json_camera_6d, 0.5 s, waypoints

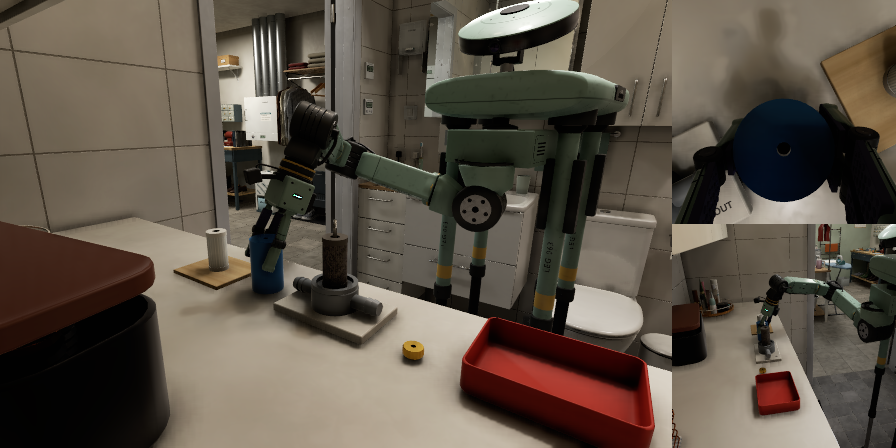R -127 56 667, -36 93 6, -46 -23 86, 56. Base. Camera 297, 0 -97 -26
{"arm": {"position": [-0.127, 0.056, 0.667], "rotation": [-0.810, -0.284, -0.514, -0.462, -0.232, 0.856], "gripper": 0.056}, "base": [0.000, 0.000, 0.000]}

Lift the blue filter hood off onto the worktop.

{"arm": {"position": [-0.127, 0.063, 0.669], "rotation": [-0.810, -0.284, -0.513, -0.462, -0.231, 0.856], "gripper": 0.050}, "base": [0.000, 0.000, 0.000]}
